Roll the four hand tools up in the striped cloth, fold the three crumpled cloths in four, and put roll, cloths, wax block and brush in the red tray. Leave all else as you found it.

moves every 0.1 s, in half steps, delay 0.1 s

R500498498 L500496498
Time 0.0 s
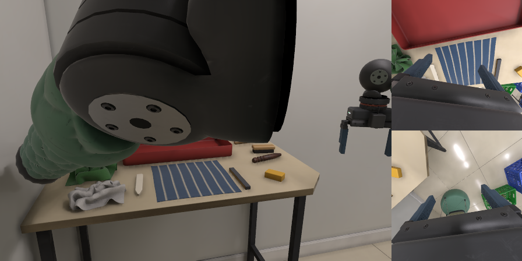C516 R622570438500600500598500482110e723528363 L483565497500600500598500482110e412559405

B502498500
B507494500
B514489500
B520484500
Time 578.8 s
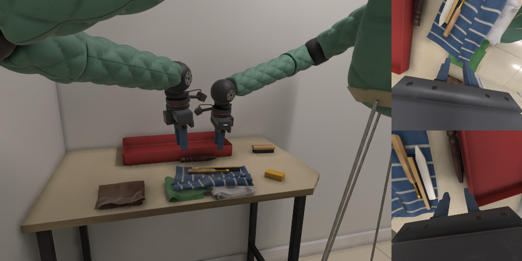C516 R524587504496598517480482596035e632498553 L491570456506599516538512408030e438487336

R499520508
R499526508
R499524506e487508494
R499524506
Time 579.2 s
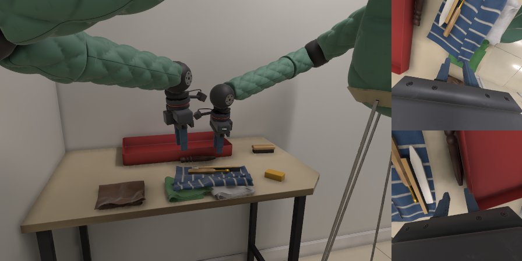C516 R523593506496598517480483596035e632500552 L491570456506599515538512408030e438487336

R499522508
R499518506
R501514506
R503512505
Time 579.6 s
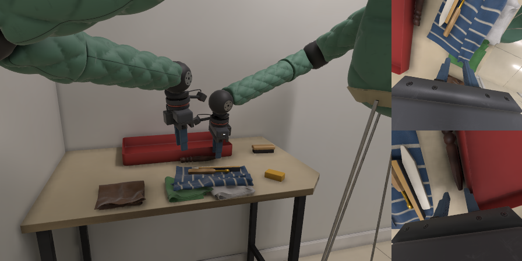C516 R522597508496598517480482596035e631502551 L491570456506599516538512408030e438487336

R504512503
R502508500
R502506500
R502506500
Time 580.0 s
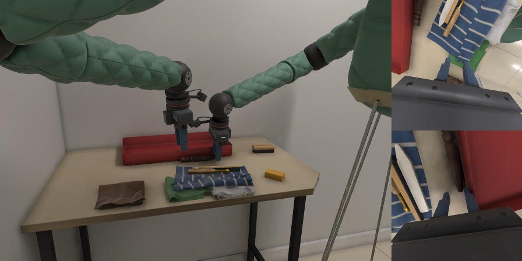C516 R522600508496598517480482596035e631503551 L491570456505599516538512408030e438487336

R502506500
R502502498
R501500496
R501500494
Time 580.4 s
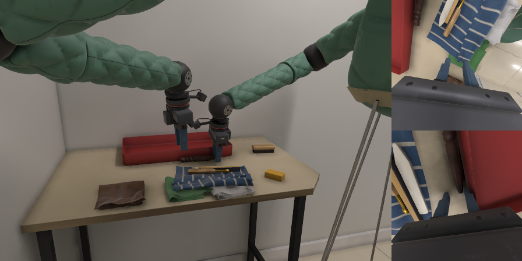C516 R522601507496598517480482596035e631504550 L491570456506599515538512408030e438487336

R501498492
R500498490
R500498488
R502496488
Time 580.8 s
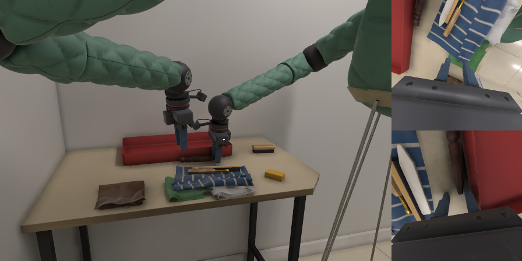C516 R522601505496598517480482596035e630505550 L491570456506599516538512408030e438487336

R502496488
R500498488
R500498488
R502496488
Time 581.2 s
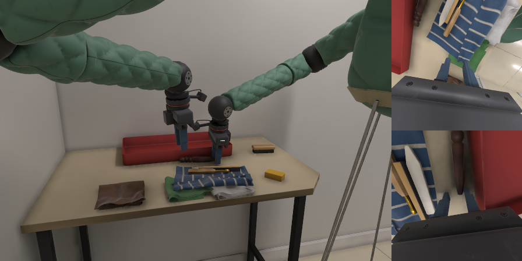C516 R521601503496598517480482596035e629505549 L491570456506599516538512408030e438487336

R502498488
R502498488
R502498490
R501498492
